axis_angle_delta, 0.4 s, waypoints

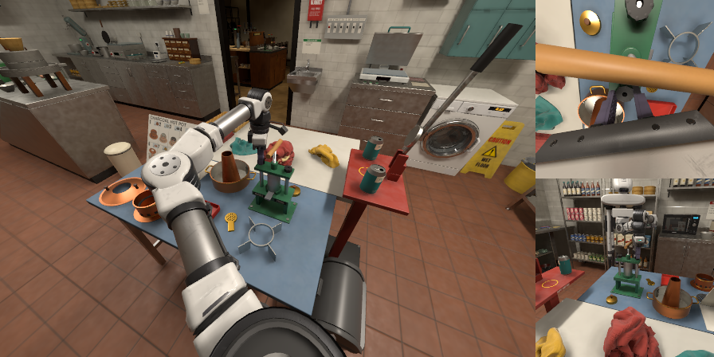R 838 109 266, 0 0 -100, -100 -7 0, 29. Base. Head 7 41. Camera 254 10 675, 75 9 -66, 12 -99 0

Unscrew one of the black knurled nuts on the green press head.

position: -0.1 0.0 0.0; rotation: 0.00 0.00 1.00 58.2; gripper: 1.7
